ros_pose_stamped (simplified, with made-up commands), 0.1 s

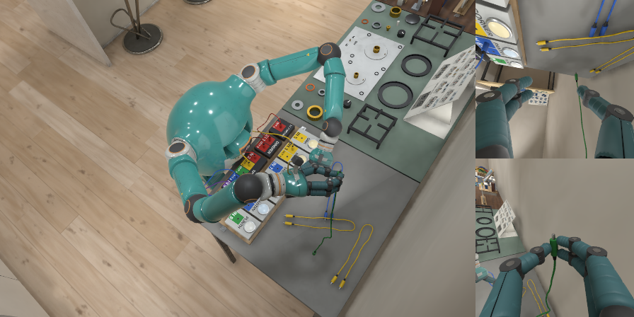R 636 -115 602, 63 74 -25, 76 -51 40, 6, tips 0 -13 145, 12 10 147, -12 10 146. L 506 7 165, 15 -77 -63, 97 23 -5, 69, tips 0 44 145, 12 -43 147, -12 -42 146. Base. Camera 778 -516 1475, -39 30 -87, 77 62 -13
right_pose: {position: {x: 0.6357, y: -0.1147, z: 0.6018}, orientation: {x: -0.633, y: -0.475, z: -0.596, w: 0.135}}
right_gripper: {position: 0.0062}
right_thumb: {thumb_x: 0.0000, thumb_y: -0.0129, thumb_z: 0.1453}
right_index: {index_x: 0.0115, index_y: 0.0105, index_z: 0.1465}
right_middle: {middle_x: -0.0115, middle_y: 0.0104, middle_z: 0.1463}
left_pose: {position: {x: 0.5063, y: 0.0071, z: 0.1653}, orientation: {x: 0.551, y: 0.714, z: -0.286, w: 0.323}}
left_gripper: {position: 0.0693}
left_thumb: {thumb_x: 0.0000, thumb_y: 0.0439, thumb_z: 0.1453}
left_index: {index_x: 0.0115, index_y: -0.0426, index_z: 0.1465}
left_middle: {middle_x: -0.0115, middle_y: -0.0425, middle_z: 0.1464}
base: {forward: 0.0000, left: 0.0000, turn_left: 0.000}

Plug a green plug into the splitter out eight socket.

right_pose: {position: {x: 0.6328, y: -0.0973, z: 0.6493}, orientation: {x: -0.662, y: -0.361, z: -0.614, w: 0.233}}
right_gripper: {position: 0.0000}
right_thumb: {thumb_x: 0.0000, thumb_y: 0.0036, thumb_z: 0.1379}
right_index: {index_x: 0.0115, index_y: -0.0019, index_z: 0.1411}
right_middle: {middle_x: -0.0115, middle_y: -0.0025, middle_z: 0.1404}
left_pose: {position: {x: 0.5497, y: 0.0327, z: 0.1534}, orientation: {x: 0.470, y: 0.753, z: -0.251, w: 0.386}}
left_gripper: {position: 0.0699}
left_thumb: {thumb_x: 0.0000, thumb_y: 0.0441, thumb_z: 0.1453}
left_index: {index_x: 0.0115, index_y: -0.0429, index_z: 0.1465}
left_middle: {middle_x: -0.0115, middle_y: -0.0428, middle_z: 0.1464}
